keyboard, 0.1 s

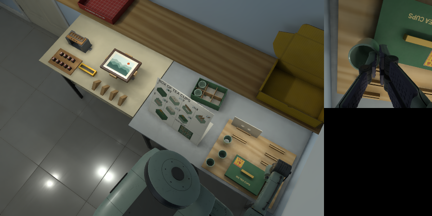R 496 1641 248, 0 100 0, -94 0 35, 4. Base. Camera 1763, -6 92 39, 100 7 0

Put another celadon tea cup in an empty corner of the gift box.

> a13 r4 w20 q4 x4
